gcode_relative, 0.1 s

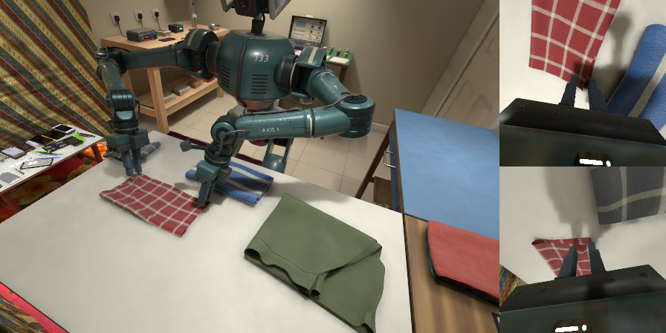R 502 -185 786, 26 18 -95, -97 4 -26, 22. L 499 66 787, 26 -17 -95, -97 -6 -25, 22. Base. Camera 889 336 1275, -73 -27 -62, -40 91 7

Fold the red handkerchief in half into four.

T1 G91 G1 X-1.1 Y-0.1 Z1.1 A0.0 B0.0 C0.0 S27.8
T2 G91 G1 X0.2 Y0.2 Z0.8 A0.0 B0.0 C0.0 S26.6
